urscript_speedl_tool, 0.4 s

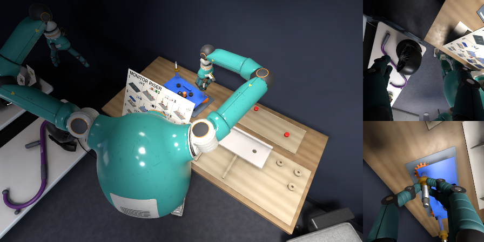R 103 895 801, -1 100 0, -87 -1 -50, 8, tips 0 -13 145, 12 13 145, -12 12 145. L -535 659 748, 1 100 -1, 99 -1 -14, 126, tips 0 75 145, 12 -74 147, -12 -74 147. Base. Camera 1876, -2 84 54, 100 3 0

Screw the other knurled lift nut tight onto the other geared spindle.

speedl(in_tool([0.001, -0.001, 0.001, 0.01, 0.01, 0.44]), a=5) # right
rq_move(255) # right
set_thumb([0.000, -0.008, 0.001]) # right
set_index([0.000, 0.002, 0.000]) # right
set_middle([0.000, 0.007, 0.000]) # right
speedl(in_tool([0.000, 0.000, 0.000, 0.00, 0.00, 0.00]), a=5) # left
rq_move(0) # left
set_thumb([0.000, 0.000, 0.000]) # left
set_index([0.000, 0.000, 0.000]) # left
set_middle([0.000, 0.000, 0.000]) # left
set_base([0.000, 0.000, 0.000])
